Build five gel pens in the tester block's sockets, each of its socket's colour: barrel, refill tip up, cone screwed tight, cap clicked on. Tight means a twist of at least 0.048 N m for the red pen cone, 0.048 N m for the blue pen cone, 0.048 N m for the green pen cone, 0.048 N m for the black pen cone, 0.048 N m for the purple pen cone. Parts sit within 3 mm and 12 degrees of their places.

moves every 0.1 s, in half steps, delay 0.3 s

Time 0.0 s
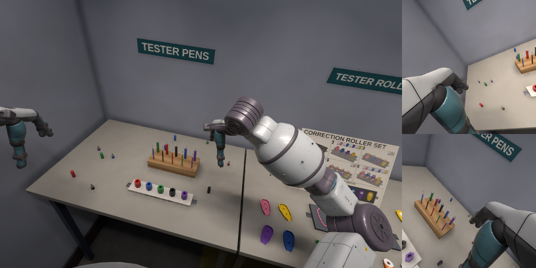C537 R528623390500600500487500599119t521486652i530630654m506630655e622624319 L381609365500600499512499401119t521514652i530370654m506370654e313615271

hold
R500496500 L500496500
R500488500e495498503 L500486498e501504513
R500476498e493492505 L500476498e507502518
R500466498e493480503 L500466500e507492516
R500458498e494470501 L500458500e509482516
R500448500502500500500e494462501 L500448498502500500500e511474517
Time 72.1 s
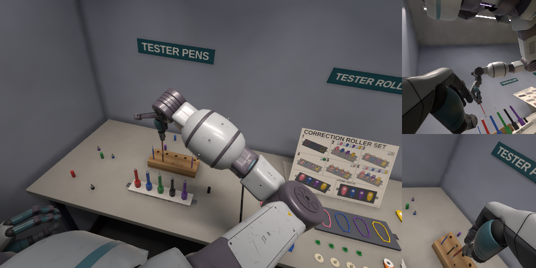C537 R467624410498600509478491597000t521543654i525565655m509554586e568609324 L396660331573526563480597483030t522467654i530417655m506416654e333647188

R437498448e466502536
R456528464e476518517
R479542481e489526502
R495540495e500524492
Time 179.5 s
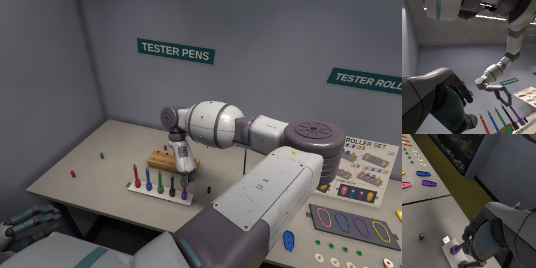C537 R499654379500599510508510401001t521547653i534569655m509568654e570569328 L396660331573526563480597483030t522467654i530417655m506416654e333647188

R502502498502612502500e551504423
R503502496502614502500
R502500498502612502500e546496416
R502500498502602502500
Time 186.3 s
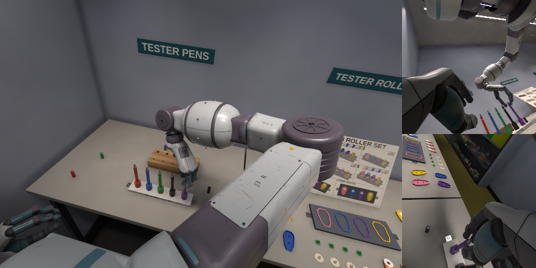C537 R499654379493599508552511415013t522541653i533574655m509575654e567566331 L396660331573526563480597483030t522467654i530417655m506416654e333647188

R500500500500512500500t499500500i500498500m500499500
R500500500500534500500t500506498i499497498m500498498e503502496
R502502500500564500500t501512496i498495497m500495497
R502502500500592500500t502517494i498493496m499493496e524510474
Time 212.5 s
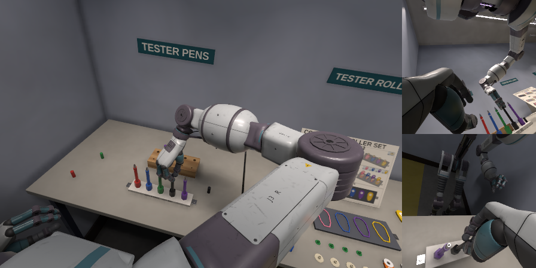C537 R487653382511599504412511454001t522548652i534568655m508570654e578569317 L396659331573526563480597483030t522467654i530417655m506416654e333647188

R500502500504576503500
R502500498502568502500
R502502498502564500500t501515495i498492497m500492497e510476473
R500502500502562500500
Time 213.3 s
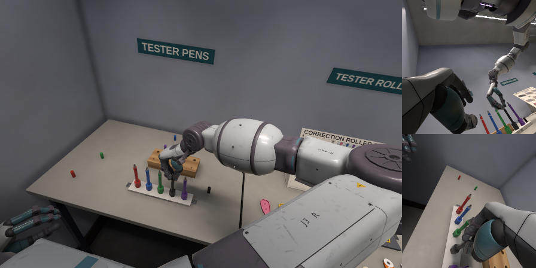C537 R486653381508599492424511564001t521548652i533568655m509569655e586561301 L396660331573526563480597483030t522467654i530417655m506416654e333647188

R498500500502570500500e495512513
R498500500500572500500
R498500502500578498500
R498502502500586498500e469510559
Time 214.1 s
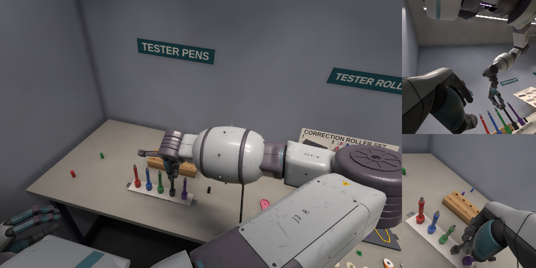C537 R486653381496599489523511597000t521548652i533568655m509569655e580565313 L396659331573526563480597483030t522467654i530417655m506416654e333647188

R498500500499560496500t501510497i499494498m500494497
R498500500499530496500t500503499i500498499m500498499e477502530
Rt500499500i500501500m500501500
hold
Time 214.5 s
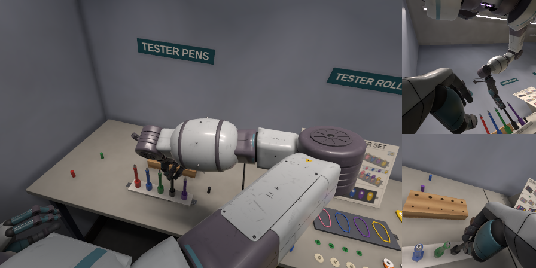C537 R485653381490599494578512561001t521548652i533568655m509569655e571568327 L396660331573526563480597483030t522467654i530417655m506416654e333647188

R500500498500500500500i499501500m500501500
Rt500499500i499501500
Rt500497500i500503500m500503500
Rt500492500i500510500m500507499
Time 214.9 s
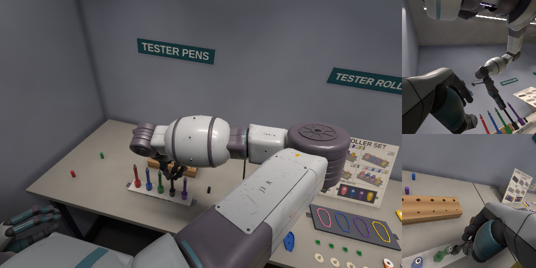C537 R485653381491599494583511555004t521546653i534570655m509571655e570568328 L396660331573526563480597483030t522467654i530417655m506416654e333647188

Rt500491500i500512499m500510499
Rt500495500i500511498m500509499
Ri500502499m500502500
Ri500498500
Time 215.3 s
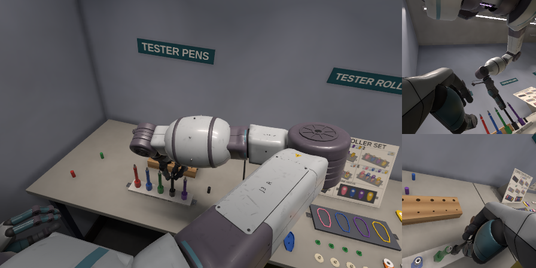C537 R485653381491599494583511554015t521541653i533576655m509576655e570568328 L396660331573526563480597483030t522467654i530417655m506416654e333647188

R500500500500498500500m500497500
R500500500500480500500t500499500
R502498500500456500500e523488468
R502494498500426500500
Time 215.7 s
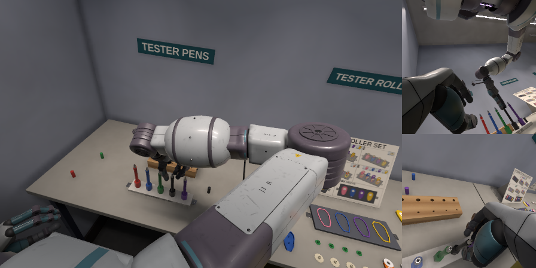C537 R485653381491599494583511555023t521537653i533581654m509580654e570568328 L396660331573526563480597483030t522467654i530417655m506416654e333647188

R502492498500404500500e555484422
R502494498500398502500e554490415
R502492498500402502500
R502492500502410502500e540492427
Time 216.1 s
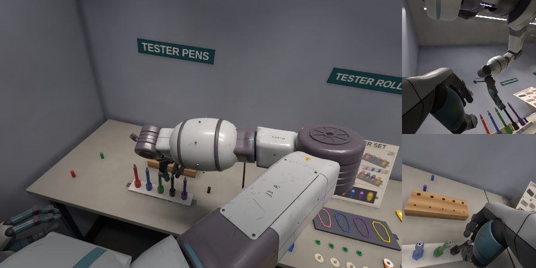C537 R485653381495599490554511584023t521536653i533580654m509579654e577565318 L396660331573526563480597483030t522467654i530417655m506416654e333647188

R502494502501418504500e526488444
R502496502499424504500
R502498500499428504500e510482473
R502496500502434502500e503470484
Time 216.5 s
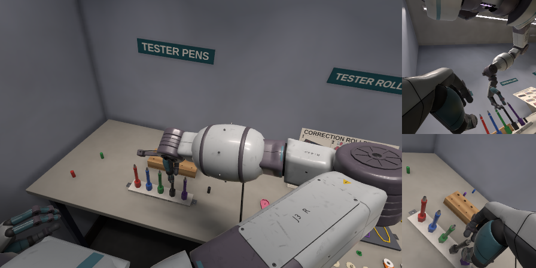C537 R486651381503599489486511598023t521536653i533580654m509579654e585563304 L396659331573526563480597483030t522467654i530417655m506416654e333647188

R502496502502436502500
R500498500498438502500
R502498502498438502500
R500498502500438502500e500548512
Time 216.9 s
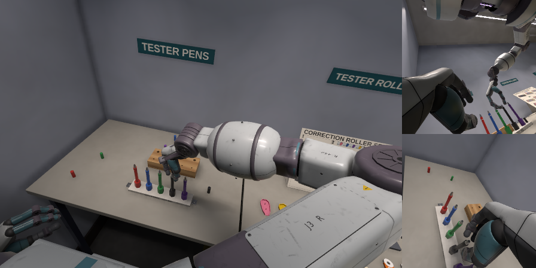C537 R486651381507599492438511578023t521536653i533580654m509579654e586558301 L396659331573526563480597483030t522467654i530417655m506416654e333647188

R500500502500438502500e501560515
R502502500498436502500
R500500500498426500500
R498498502498418500500
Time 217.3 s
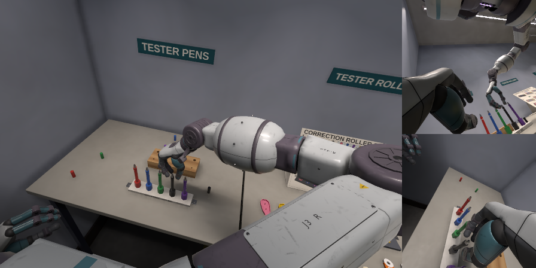C537 R487650381510599496410510541023t521536653i533580654m509579654e586566303 L396660331573526563480597483030t522467654i530417655m506416654e333647188

R498502502498408500500e464516564
R498504502498398500500
R498504502498390498500e446508581
R498506502496386497500e440502583
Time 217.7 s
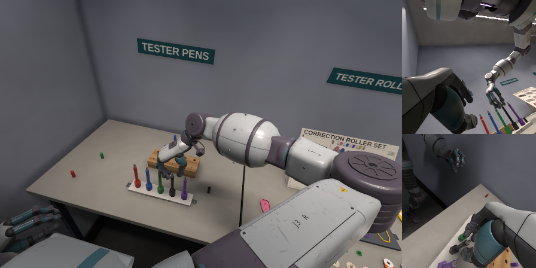C537 R487651382510599502402510485023t521536653i533580654m509579654e581571313 L396660331573526563480597483030t522467654i530417655m506416654e333647188

R497502504498388498500e437490579
R498506502498390498500e438480571
R498506500499392496500e442478562
R498506500501390496500
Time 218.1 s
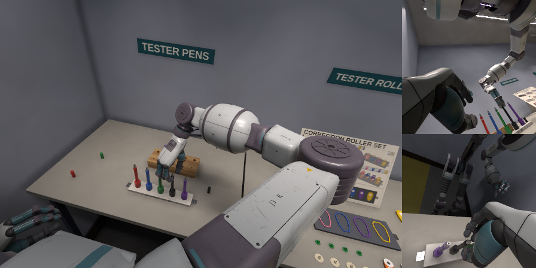C537 R487651382504599509445510417023t521536653i533580654m509579654e570572328 L396660331573526563480597483030t522467654i530417655m506416654e333647188

R498504500501398496500t500502500i500499500m500498500e459486539
R498504500501420496500t500504500i500497500m500496500
R500500502501448496500
R500500500501476496500t500503500i500497500m500496500
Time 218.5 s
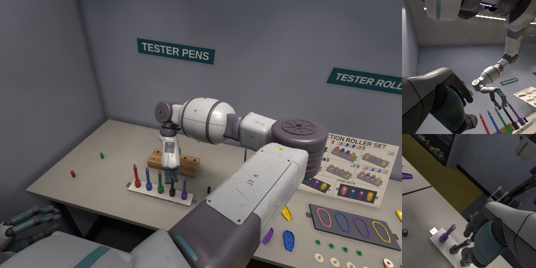C537 R486653382495599510523511403023t521536653i533580654m509579654e560569338 L396660331573526563480597483030t522467654i530417655m506416654e333647188

Rt500503500i500497500m500496500
Rt500503500i500497500m500496500
Rt500503500i500497500m500496500
Rt500503500i500496500m500496500
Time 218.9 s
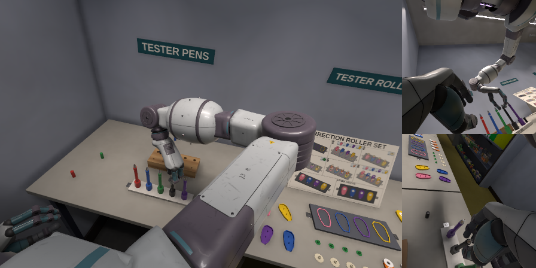C537 R486653382494599509553510416014t521540653i533576654m509574654e558569340 L396660331573526563480597483030t522467654i530417655m506416654e333647188

Rt500503500m500496500
Rt500503500i500496500m500496500
Rt500499500i500496500m500501500
R502500500500510500500t500503499i500499500m500499499
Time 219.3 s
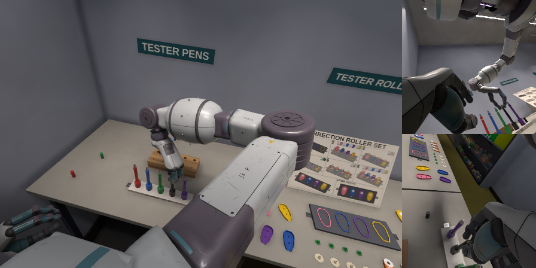C537 R486653382494599509553510416007t521544653i533572654m509570654e558568340 L396660331573526563480597483030t522467654i530417655m506416654e333647188

R502502500500534500500t501509498i499498499m500496498e505502495
R502502500500562500500t501512496i499497498m500494497
R502500500500588500500i499496498e525512477
R502502500500606502500t502511496i499494497m499494497e538512463
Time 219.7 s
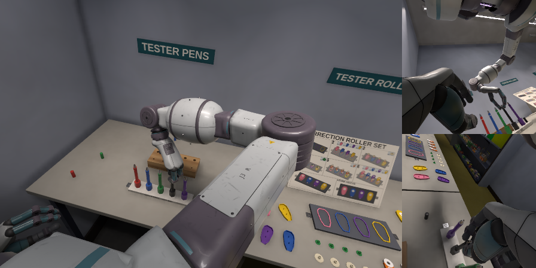C537 R486653382496599509543510410004t521545653i534570655m509569654e559569340 L396660331573526563480597483030t522467654i530417655m506416654e333647188

R504502501500612502500t502512496i499493497m499494497
R504502499500614502500t502512496e555512440
R502500498500614502500t502512496
R502500498502612502500i498493498e559500424
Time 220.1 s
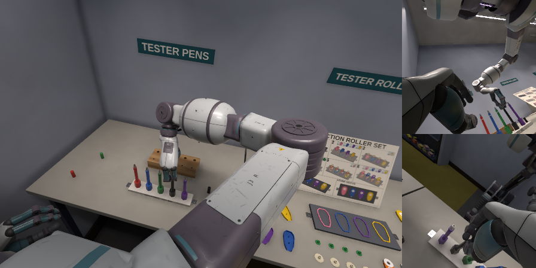C537 R486653382504599510471511405001t521547652i534571654m508567653e566571333 L396660331573526563480597483030t522467654i530417655m506416654e333647188

R502502498502612502500
R502500498502608502500e554486419
R503502496502598502500
R502500498504590503500e533478438
